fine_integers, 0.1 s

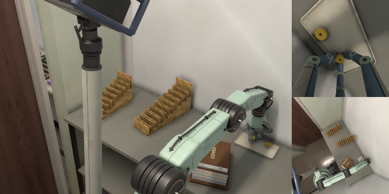R 715 -61 20, 8 0 -100, -47 88 -4, 22, tips 0 -19 147, 16 9 147, -17 10 147. Base. Camera -500 -321 949, 68 51 -53, 61 -79 0
71458,-6054,1985,-7472,29760,-349,2235,0,-1925,14655,1637,944,14668,-1679,968,14711,0,0,0

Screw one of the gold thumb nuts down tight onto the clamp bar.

71484,-6059,1902,-7471,29756,-354,364,0,-449,13849,-309,-205,13409,313,-181,13448,3,11,0
